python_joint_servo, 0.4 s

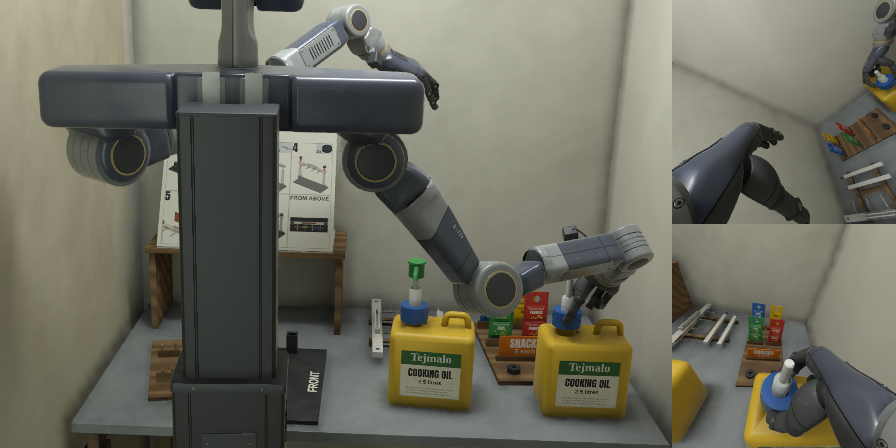R joints 88 45 -25 52 60 -83 -40, 334 -639 209, 15 38 -91, 93 -36 0, 52, tips 15 12 124, 23 80 125, 7 80 126, -10 40 66, -22 39 60. L joints -42 101 -13 16 26 -67 -40, 560 -318 582, 36 -10 -93, -14 98 -16, 96, tips 15 12 123, 21 -106 124, 4 -106 125, -13 -107 122, -28 -104 102. Torso joints 698. Base. Camera -1290 -114 859, 96 -3 -28, -2 -100 2
right.servo_j([1.540, 0.792, -0.435, 0.900, 1.039, -1.455, -0.704])
right.gripper.move(0.052)
right.move_thumb(0.015, 0.012, 0.124)
right.move_index(0.023, 0.080, 0.125)
right.move_middle(0.007, 0.080, 0.126)
right.move_ring(-0.010, 0.040, 0.066)
right.move_little(-0.022, 0.039, 0.060)
left.servo_j([-0.742, 1.757, -0.221, 0.274, 0.450, -1.173, -0.702])
left.gripper.move(0.096)
left.move_thumb(0.015, 0.012, 0.123)
left.move_index(0.021, -0.106, 0.124)
left.move_middle(0.004, -0.106, 0.125)
left.move_ring(-0.013, -0.107, 0.122)
left.move_little(-0.028, -0.104, 0.102)
torso.move(0.698)
base.move(0.000, 0.000, 0.000)

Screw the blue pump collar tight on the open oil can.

right.servo_j([1.547, 0.759, -0.431, 0.954, 1.012, -1.426, -0.637])
right.gripper.move(0.037)
right.move_thumb(0.015, 0.021, 0.124)
right.move_index(0.023, 0.075, 0.125)
right.move_middle(0.006, 0.075, 0.124)
right.move_ring(-0.010, 0.040, 0.064)
right.move_little(-0.021, 0.039, 0.058)
left.servo_j([-0.741, 1.756, -0.221, 0.275, 0.451, -1.174, -0.702])
